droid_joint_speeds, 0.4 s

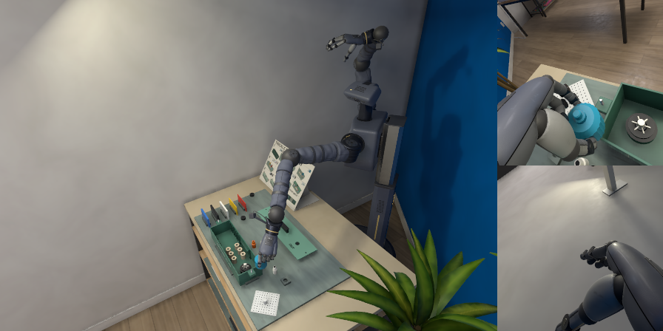R joints 163 12 -54 73 88 -104 36, 222 8 826, 68 7 -73, 59 54 60, 96, tips 15 -12 123, 21 106 124, 4 106 125, -13 107 122, -28 104 102. L joints 103 44 111 67 -93 -29 -6, 263 870 136, 24 8 -97, 31 -95 0, 32, tips 15 -14 124, 15 -77 125, 7 -44 63, -10 -41 57, -22 -41 52. Torso joints 694. Base. Camera -243 1629 1219, 47 -70 -53, -86 -51 -10

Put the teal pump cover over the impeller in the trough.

[-0.01, 0.01, 0.00, 0.03, 0.00, 0.00, 0.02, 0.00, 0.000, 0.000, 0.000, 0.000, 0.000, 0.000, 0.000, 0.000, 0.000, 0.000, 0.000, 0.000, 0.000, 0.000, 0.000, -0.62, -0.09, 0.01, -0.65, -0.28, -0.19, 1.03, 0.82, 0.000, 0.000, 0.000, 0.000, 0.000, 0.000, 0.000, 0.000, 0.000, -0.002, -0.004, -0.001, -0.001, -0.004, -0.004, 0.005, 0.000, 0.000, 0.000]
